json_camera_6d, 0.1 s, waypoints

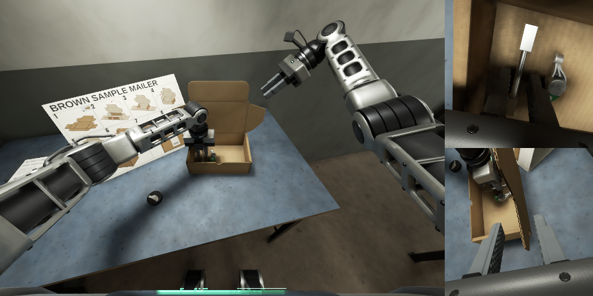R 152 -194 510, -71 51 50, -1 -71 71, 36. L -84 24 625, 0 64 77, 100 0 0, 21. Base. Head 0 49. Camera 517, 0 -66 -75
{"right": {"position": [0.152, -0.194, 0.510], "rotation": [-0.708, -0.493, -0.505, -0.011, -0.707, 0.707], "gripper": 0.036}, "left": {"position": [-0.084, 0.024, 0.625], "rotation": [0.002, -0.772, 0.636, 1.000, 0.003, 0.001], "gripper": 0.021}, "base": [0.000, 0.000, 0.000], "head": [-0.001, 0.849]}

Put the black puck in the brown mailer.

{"right": {"position": [0.152, -0.193, 0.509], "rotation": [-0.711, -0.499, -0.495, 0.000, -0.705, 0.710], "gripper": 0.036}, "left": {"position": [-0.084, 0.010, 0.608], "rotation": [-0.007, -0.774, 0.633, 1.000, -0.004, 0.006], "gripper": 0.021}, "base": [0.000, 0.000, 0.000], "head": [0.001, 0.849]}
